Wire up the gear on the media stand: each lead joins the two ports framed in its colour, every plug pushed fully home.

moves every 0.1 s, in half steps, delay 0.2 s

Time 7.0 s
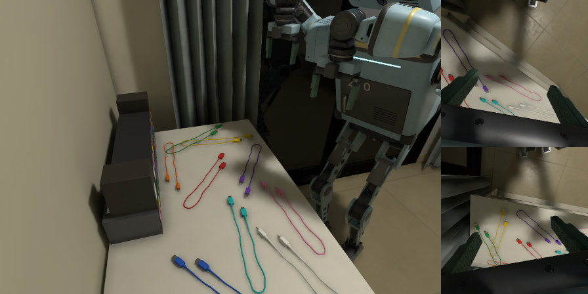C534 R558576503500600500562500421110e565515579 L583587429500600500562500421110e642539381

hold
B501501499
B505505496
B511509491
B516514486
B521519482
B526523479
B530526476
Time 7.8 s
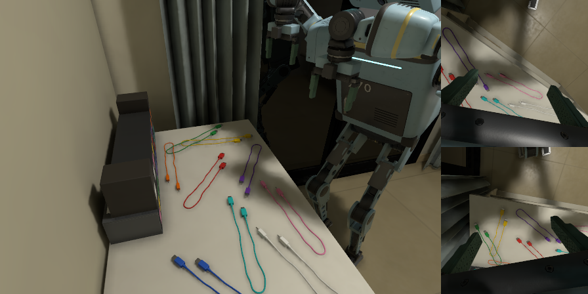C534 R557575500500600500560500420110e566515576 L581587426500600499560500420110e638539377

B533529472
B536531469
B539533468
B541535466
B543536465
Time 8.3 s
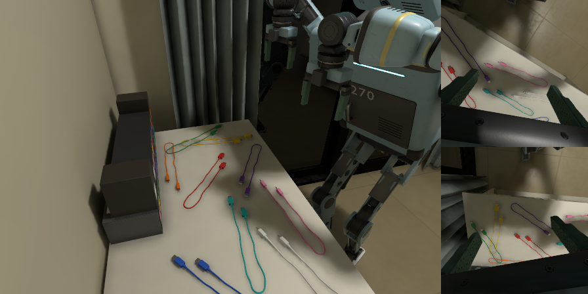C534 R553575489500600500552500415110e569515564 L569587413500600500552500414110e622539358

B543536464
B543536465
B542536466
B540535467
B538532468
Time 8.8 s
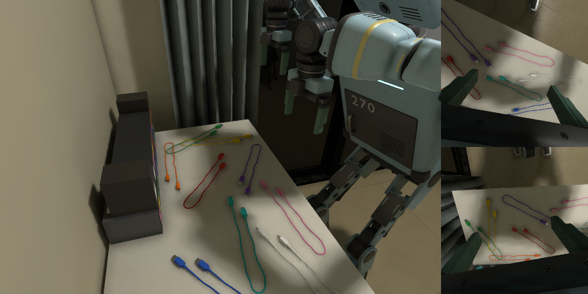C534 R545576475500600500540500409110e571515547 L551587397500600500540500408110e597539336

B535530470
B531527474
B527524477
B523520481
B518516485
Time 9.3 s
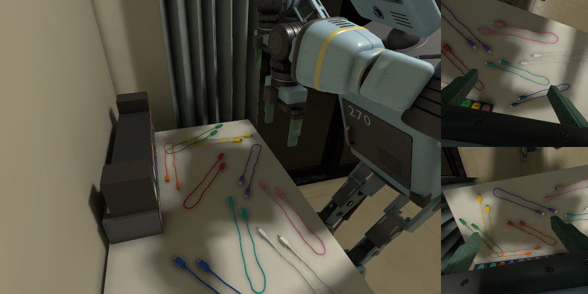C534 R537576463501600500530500404110e571515532 L534587385500600500529500404110e573539320

B513512489
B508507493
hold
hold
hold
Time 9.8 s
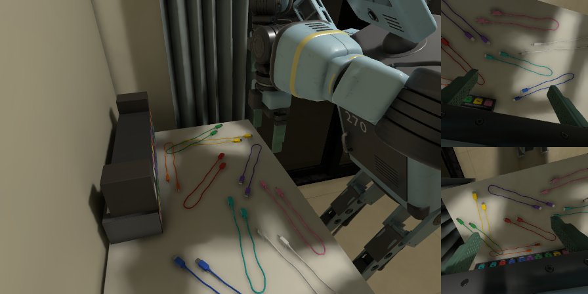C534 R533576458501600500525500403110e571515525 L526587380500600500524500403110e561539313

R500506500e495510502 L500506500e494518499
R497520497501500498500e487530505 L498522499501500498500e482552497
R496538498e482550507 L498540499e474584495
R497548501e483560510 L500550500e473594497
R502552501e485560509 L502554501500500500500e477592499
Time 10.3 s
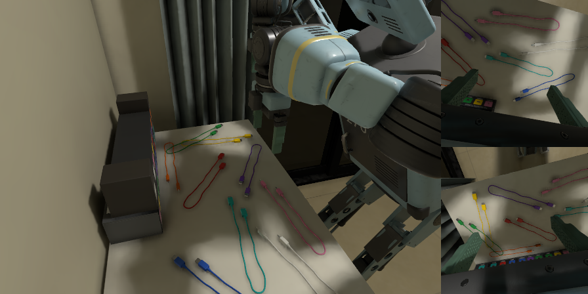C534 R533578458501600501525500403110e569518526 L526589380500600500524500403110e559544313

R502546501e488556508 L502546501e480578500
R500538500e491550505 L500538500e486564503
R500536500e494548504 L500536500e486560503
R503540499e494548504 L500538500e488562503
R502542501e493550506 L500540500e488564503
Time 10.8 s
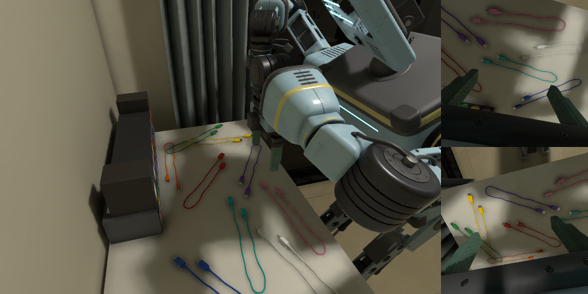C534 R532591458501600501525500403110e565536528 L526603380501600500524500403110e553570312

R500538500e494548504 L502538501e488562503
R500530500e497546503 L502530501e489558506
R502516501499500502500e499532502 L502514501499500502500e490542509
Le494518508
Re500500500 Le499504502
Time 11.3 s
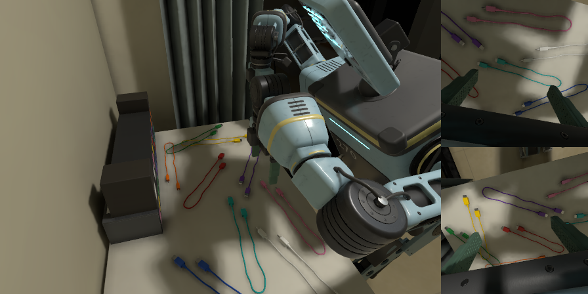C534 R533601458501600501525500403110e564546528 L526612380501600500525500403110e550583313

hold
hold
R498498499 L497496497500502500460
L497488481499504502460e510482482
Re498500499 L495476461500508504460e522462464
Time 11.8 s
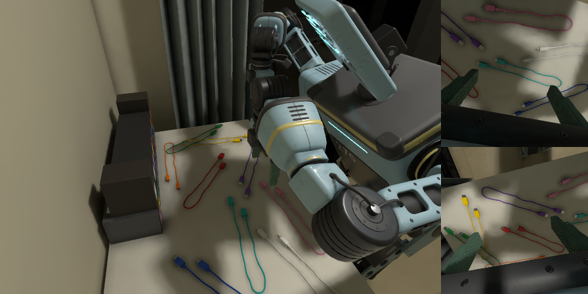C534 R533601458500600500525500403110e564548529 L526613380500600500525500403110e549585314

L492464447499522513460e537446449
L489458439498536521460e548444438
L488458441498544525460e555446437
L487460444502548527469e560456437
L488464451503548528500e555484439
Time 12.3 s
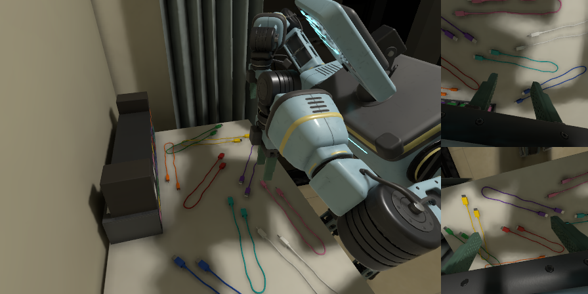C534 R533601458500600500525500403110e564548529 L525606370491600499508500400046e557576304

L489464454506548527500
L489464454507548525500
L490462452509546525500
L490460448511546524500
L491464444513544521500
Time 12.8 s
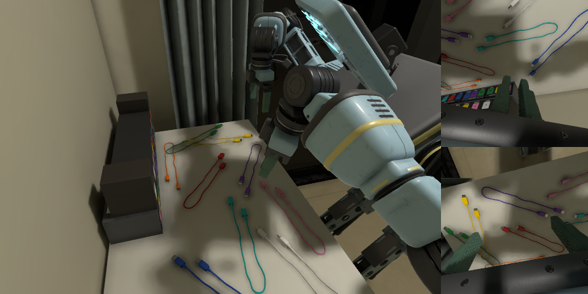C534 R533601458500600500525500403110e564548529 L522595357469594512465500406015e571573287

L494482454512530514500
R500500500 L496502470506516507500
L497508486501506503500
hold
hold
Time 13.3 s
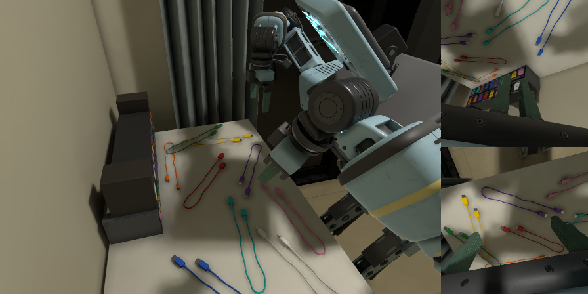C534 R533601458500600500525500403110e564548529 L520589344461587532437500422015e582581276

hold
hold
R502500496496504498500
R503500493493508497500
R506500487489512495500
R510498482483518493500e511504509
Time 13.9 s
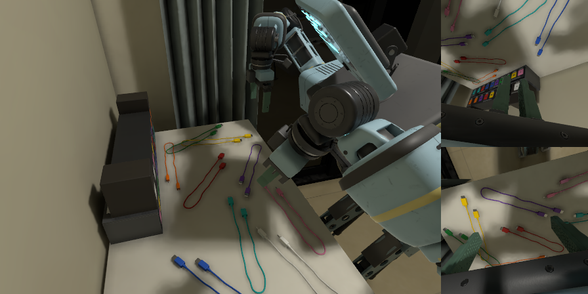C534 R533601458501600499523498403110e564548529 L520590344461587532437500422015e583581276

R512496477478526491500e518506514
R513492471472530488500e517510516
R511486464467536486500e518514519
R511480459462542482500e520518519
R511474455460546476500e521520522
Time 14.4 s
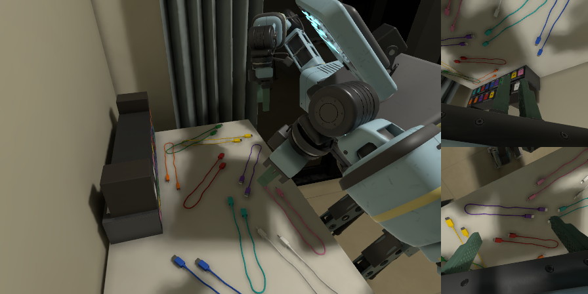C534 R536600452507597478500478402110e567550532 L520590344461587532437500422015e583581276

R507464453455550472500e521524522
R502452451451554466500e520528524
R495440452446556457500e519534526
R488428456443558450500e519536526
R479418463441558444500e518540525
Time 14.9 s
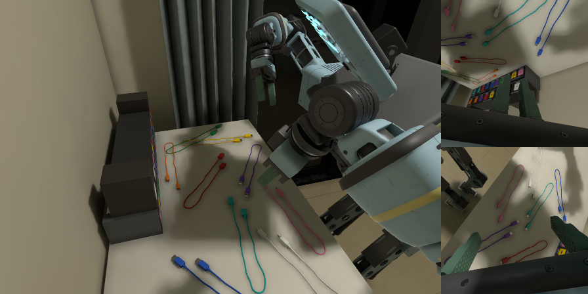C534 R538590439510578438449450430110e572555537 L520590344461587532437500422015e583581276

R471410472438558436500e516544524
R459404484433556428500e514548523
R448402499432552421500e510548522
R437406514430548414500
R429414528427542406500
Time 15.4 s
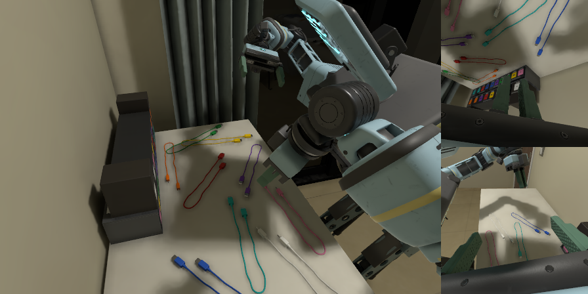C534 R528564432495521402401484502110e577568545 L520590344461587532437500422015e582581276

R419428541425536400500
R413444552422530397500
R408466556423526395500
R406490557425522396500
R404512557427520401500
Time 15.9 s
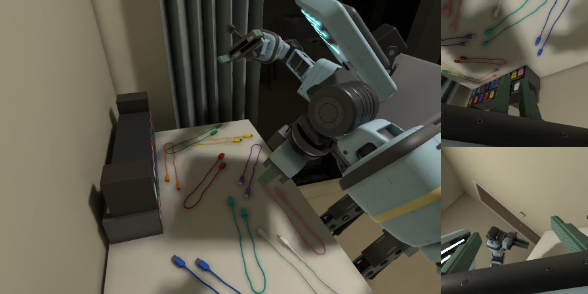C534 R506546443459476412436577509110e576582548 L520590344461587532437500422015e583581276

R406530551433518408500
R413546545439518415500
R421558542447522421500
R430566535454522426500e463532491
R441574527456522429500e464528489
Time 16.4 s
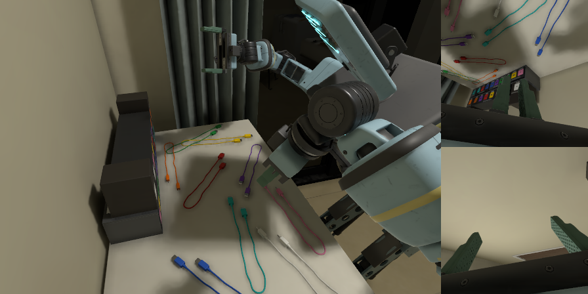C534 R482555456424481438511590459110e568594547 L520590344461587532437500422015e583581276

R453578519462522431500e464522487
R464582513467520436500e462520482
R476582505470520437500e462518482
R486582498476520440500e462514482
R495576496480518446500e467510481
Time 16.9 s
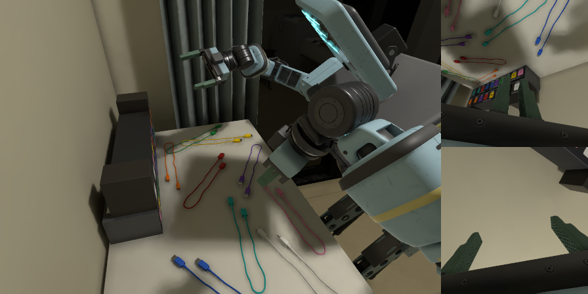C534 R470576461412516455546551427110e559600543 L520590344461587532437500422015e582582276

R502574494483518449500e467508479
R509568493488518451500e467504479
R515560491491516455500e469500480
R517552490493516460500e471502481
R520544493497514466500e475502483
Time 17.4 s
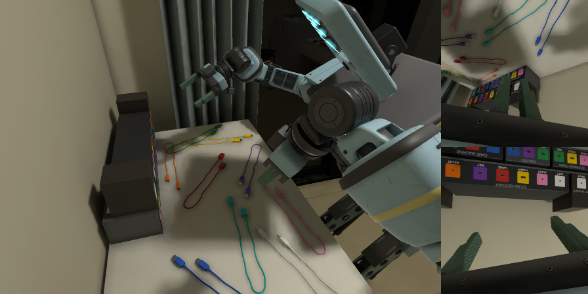C534 R471595459421550464549516414110e550601538 L520590344461587532437500422015e583581276

R519538495500512470500e477500483
R519532495501512472500e480498487
R519526497501510477500
R516520498501508483500
R512516498501506487500
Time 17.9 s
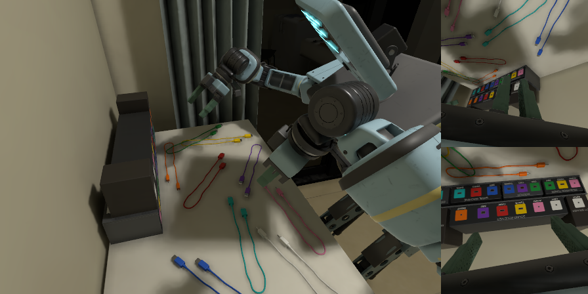C534 R476604458433569472541503409110e545601534 L520590344461587532437500422015e583581276

R510512498500504489500
R505506498501504494500
R502502501
hold
hold
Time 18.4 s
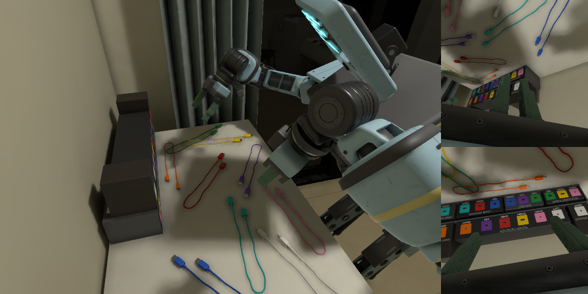C534 R479608457439575476537500407110e543602532 L520590344461587532437500422015e583581276

hold
R508512477501504498460
R515524454501510498460
R522536438502528496460e445510446
R526540430500544496460e427510416
R528538429500554496463e421504401
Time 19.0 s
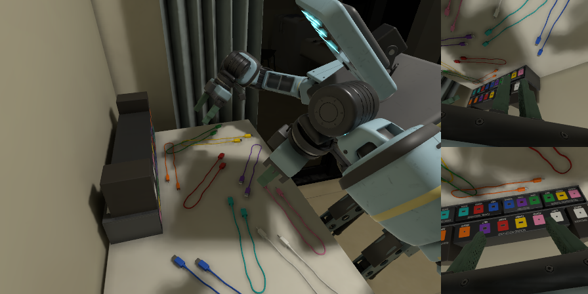C534 R481611451438576480531500405080e536603526 L520590344461587532437500422015e583581276

R528536436501558494500e428482399
R524532443501558494500e439462398
R523532447498558495500e452452403
R525534447496560494500e462438405
R527532448496560494500e471432409
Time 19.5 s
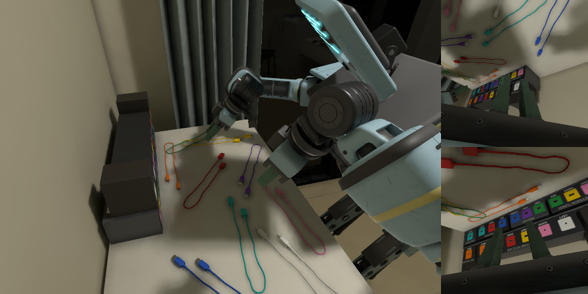C534 R487620436439579508487500401036e521600505 L520590344461587532437500422015e582581276

R527530448496560494500e480438404
R527530448496558494500e486456405
R527532446493558495500e492470407
R529534443493558495500e497474410 Le500502500
R531532437493558497500e505468407
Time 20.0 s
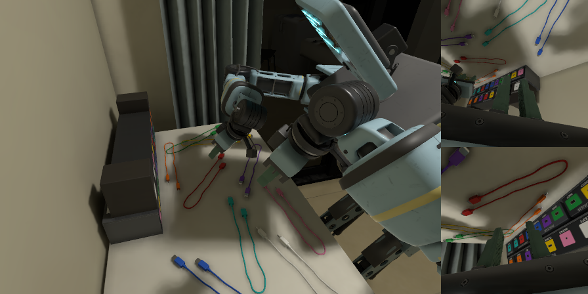C534 R494629422456582536436500423036e514585479 L520590344461587532437500422015e583581276

R532538435494558498500e511472409
R533542429494556498500e517476405
R533548429493550497500e520484413
R523546447494534499500e518490434
R513540471496518500500e512494462
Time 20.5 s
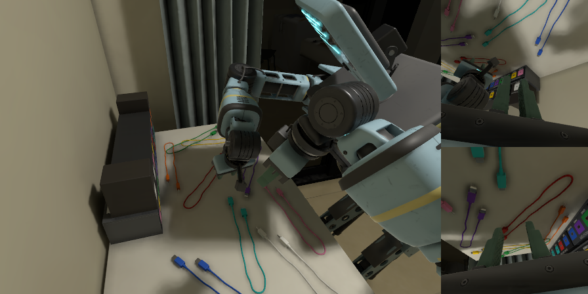C534 R503640403485586550404500471036e517577449 L520590344461587532437500422015e582581276

R506522487497508501500
R502508496
hold
hold
hold
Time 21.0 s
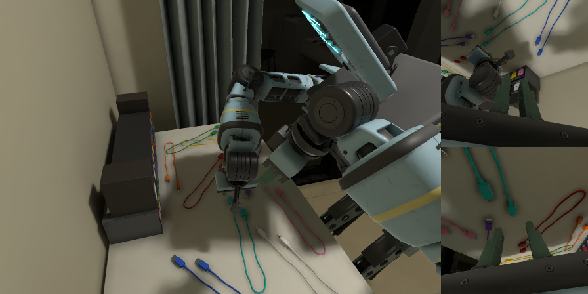C534 R506647397492587549401499485036e518577443 L520590344461587532437500422015e582581276

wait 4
R499508513501502498494e500492504
R499518523e501486509
R501530524e499494508
R501542518500502500500
R500548511
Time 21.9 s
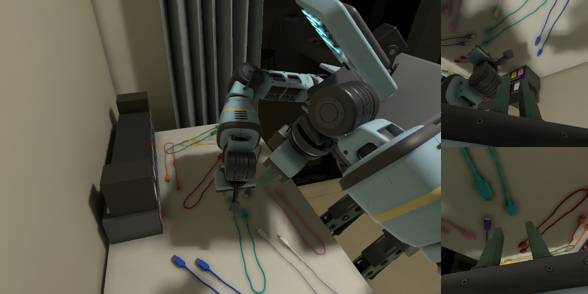C534 R505649399493587549401500485036e518575444 L520590344461587532437500422015e583581276

R500550504
R500542500
R500532500
R500520500
R500512500
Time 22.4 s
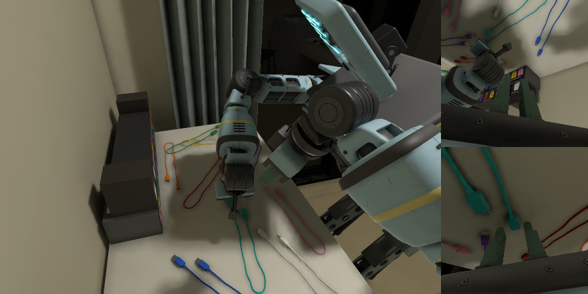C534 R506661402493587549401500486030e517581444 L520590344461587532437500422015e582581276

R500506500
hold
hold
R500502500500500500478
hold
hold
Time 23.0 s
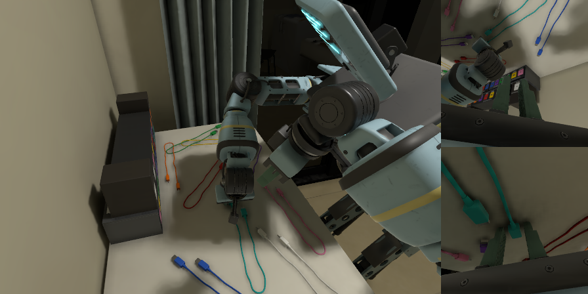C534 R506663402493587549401500486030e517583444 L520590344461587532437500422015e582581276

hold
hold
hold
R497488503500498500500
R492470508500496500500
R482446527500488500500e500456530
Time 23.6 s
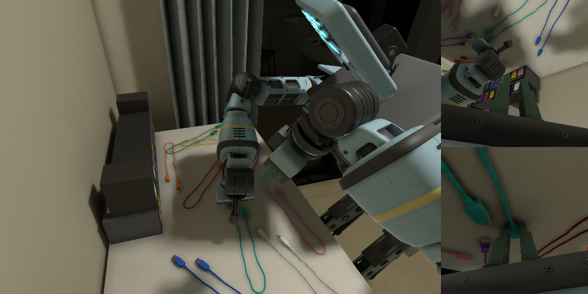C534 R506663402493587550401500486016e517583444 L520590344461587532437500422015e582581276

R468434549500478500500
R455448570500470500500
R447474582501466498500
R442490584503462499500
R442494584502460501500e504480587
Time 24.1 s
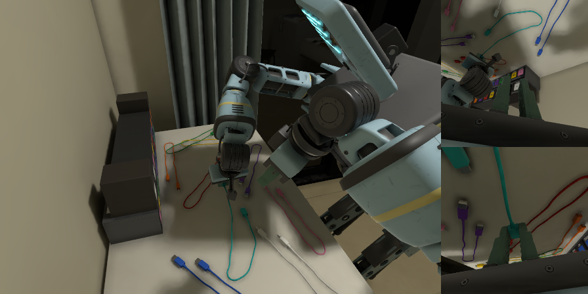C534 R498651414484587547405500468016e516573456 L520590344461587532437500422015e583581276

R446498581500458500500e510480589
R446498579500456500500e509502600
R447498577500456500500e511520605
R448500576500456500500e519520604
R448500576502454501500e526528607
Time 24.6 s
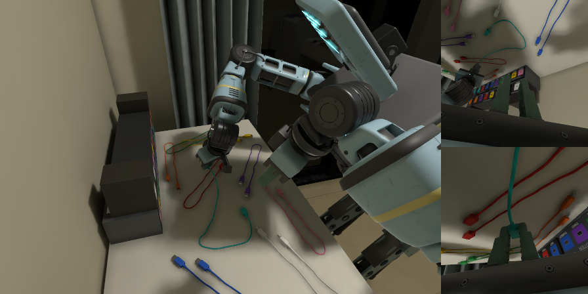C534 R481650438466587536427500431016e518571486 L520590344461587532437500422015e583581276

R448498576502454501500
R451500575500454500500
R449498574500454500500
R451500575502454501500e545536583
R450498576502454501500e546536574
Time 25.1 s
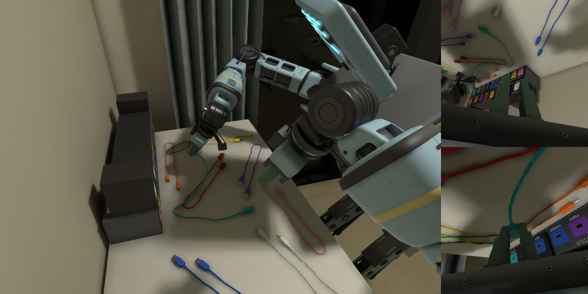C534 R469649456455587521459500409016e525576508 L520590344461587532437500422015e583581276

R451500579501456498500e547526564
R448498580500458500500e543516551
R448500580500460500500e535514539
R446502581500460500500e524512525
R443512578502464501500
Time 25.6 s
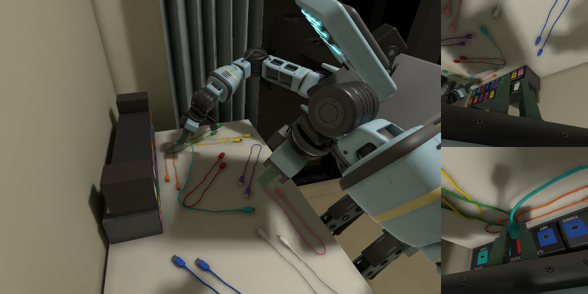C534 R455649477450587501498500400016e537583526 L520590344461587532437500422015e583581276

R441522571502470501500
R452526545502480501500
R470526520502490501500
R488516503
R497504501500498500500
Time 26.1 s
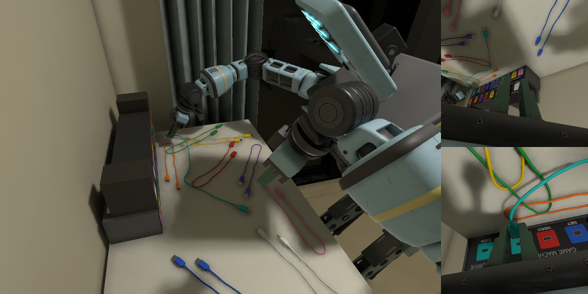C534 R441654493451586488523500403016e538588528 L520590344461587532437500422015e583581276

hold
R500500500
hold
hold
R491500496
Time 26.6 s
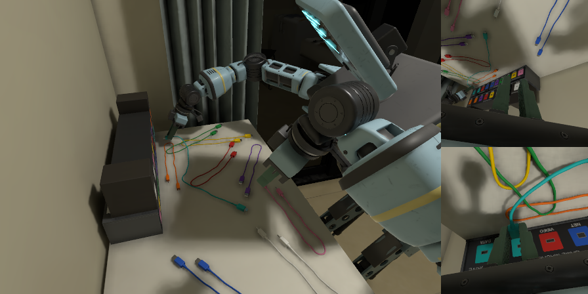C534 R440655494451586488525500403016e537589527 L520590344461587532437500422015e583581276

R479500493
R470498489
R465498489501502498500
R467500490
R473500493
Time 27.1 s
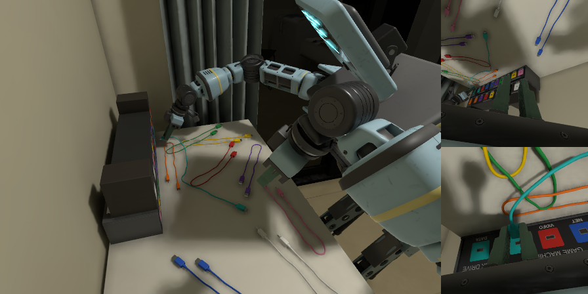C534 R435655492451586488525500403016e534589524 L520590344461587532437500422015e583581276

R480500496499500502500
R486498498
R488500497
hold
hold
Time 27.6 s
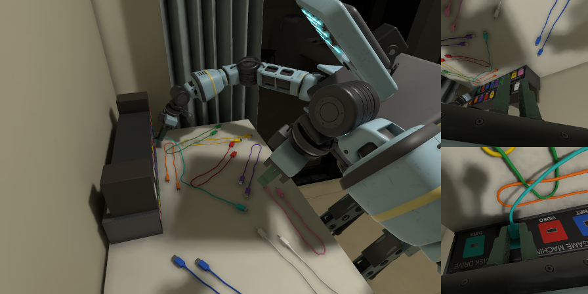C534 R430655491452587488524500403016e529590518 L520590344461587532437500422015e582581276

R488502497
R483502495
R479502493
R477502492
R479500493
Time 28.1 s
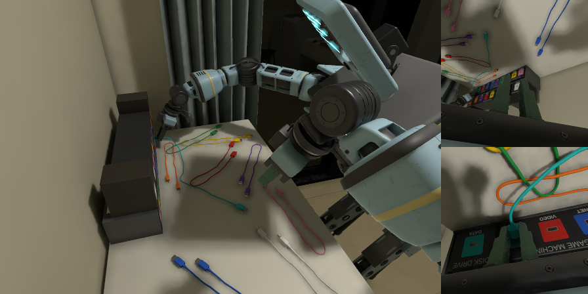C534 R429655491452587488524500403016e528591517 L521589344461587532437500422015e583581276

R475500492
hold
hold
hold
R487500494e498492499
R497502497498500506513 Le497504501
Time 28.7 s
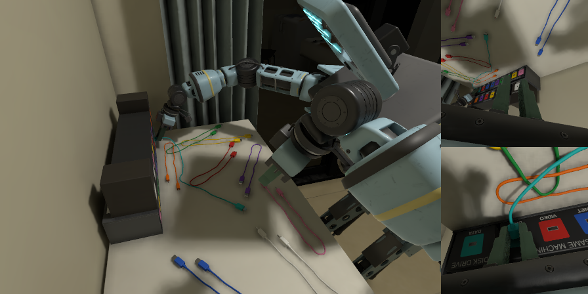C534 R429655491454588489524500403016e527591515 L521589344461586532437500422015e583581276

R497500497
hold
hold
R504500502
R502502501
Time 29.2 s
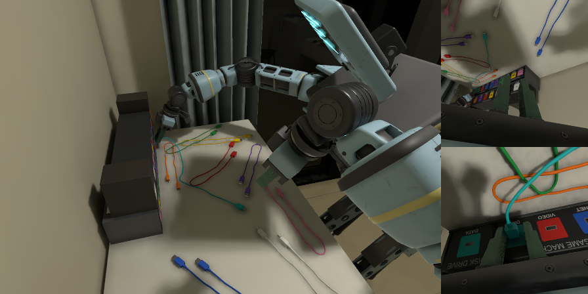C534 R428655490452587488524500403029e527590516 L520590343461587532437500422015e582582276

hold
hold
hold
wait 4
R520482500500496500507
R540464493500490500500
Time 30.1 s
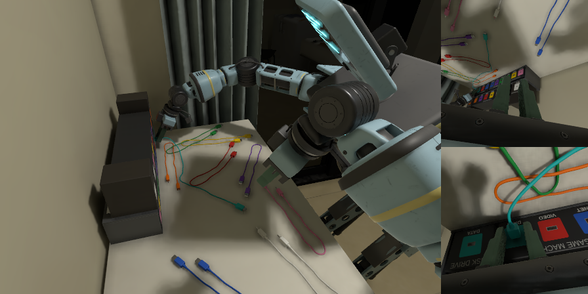C534 R428655490452587488524500403029e528590516 L520590344461587532437500422015e582582276

R562454472500476500500
R576458445500462500500e544482545
R575470426500452500500e530486530
R571486415501448498500e517492516
R564494412501446498500
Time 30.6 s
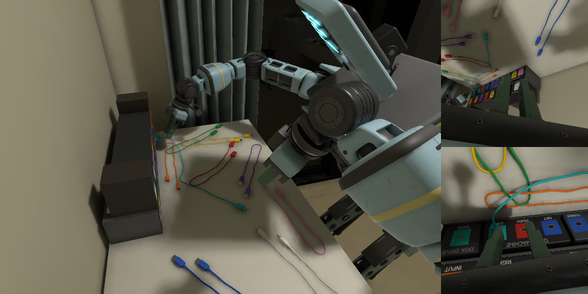C534 R443646483455586478544500410036e536586526 L520590344461587532437500422015e582582276

R560498415498444499500
R559502419498442499500
R558498420500442500500
R557498422501442498500e482500481
R557498424499442497500e479498478
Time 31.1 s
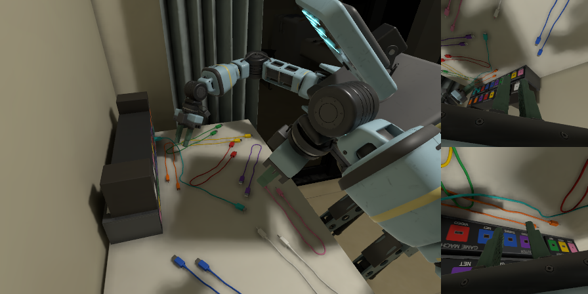C534 R460644460471587459582501443036e538587528 L520590344461587532437500422015e582582276

R556498426498442499500e476500475
R555498428500442500500e472500468
R555498428500442500500e471502466
R557498429500442500500e469500461
R557500429500442500500
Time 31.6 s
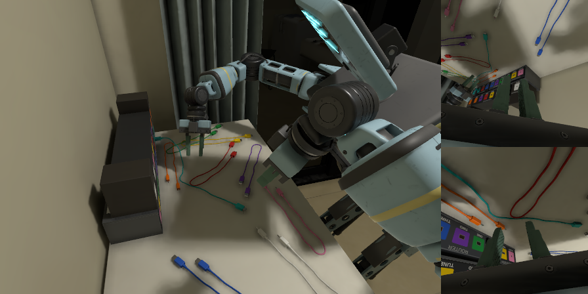C534 R475643440497587450600500494036e532587522 L520590344461587532437500422015e582582276

R557498429500442500500
R558498427500444500500
R560498426498444499500e464502437
R562498422499446497500e465494429
R563500418501448498500
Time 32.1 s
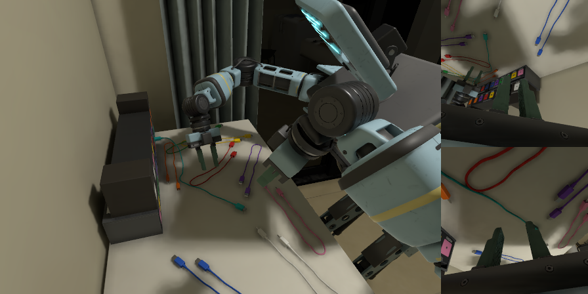C534 R490643421522587456589501546036e523587509 L520590344461587531437500422015e582582276

R566502413500450500500
R564508417500456500500
R549516436500470500500e483504434
R530524461500484500500
R514516482
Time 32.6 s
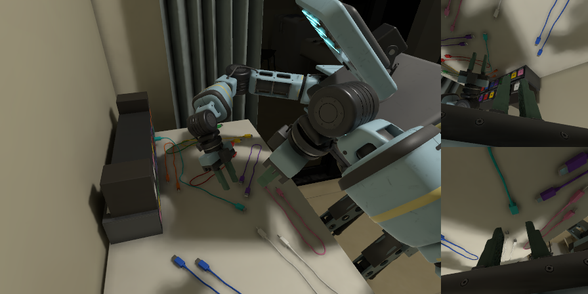C534 R508644399540587470560500580036e515588488 L520590344461587532437500422015e582582276

R504506495498498499500
R500500500
R499500502500500500500
hold
R500500500
R503506499500502500494
R511518500
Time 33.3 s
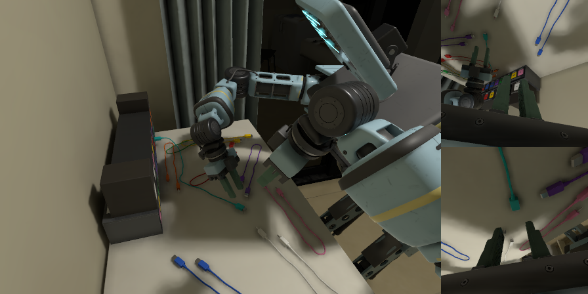C534 R510647395542586472556500583036e514589483 L520590344461587532437500422015e582582276

R513530501500502500500
R510540502
R504546502502502501500
R502548501e499518497
R503542499e499516497
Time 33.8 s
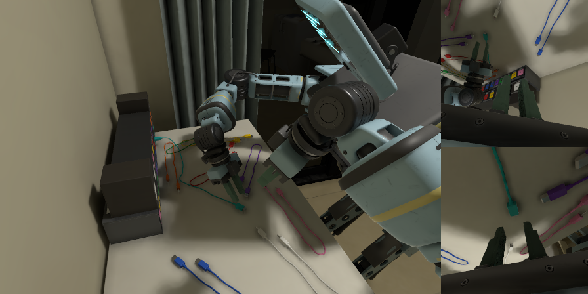C534 R512653396541587472557500582030e514592483 L520590344461587532437500422015e582582276

R502534501e500514500
R500524500e500510496
R498516499
hold
R500508500
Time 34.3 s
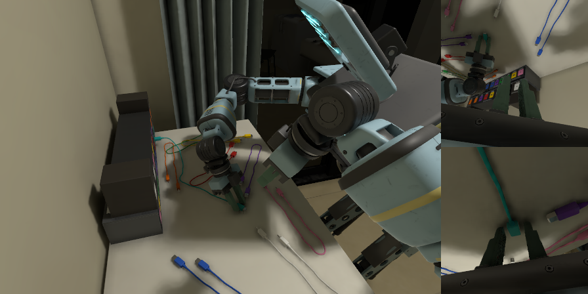C534 R513663396541587472557500582030e513597482 L520589344461587532437500422015e582582276

hold
R500508500500500500500
hold
R500506500500500500478
hold
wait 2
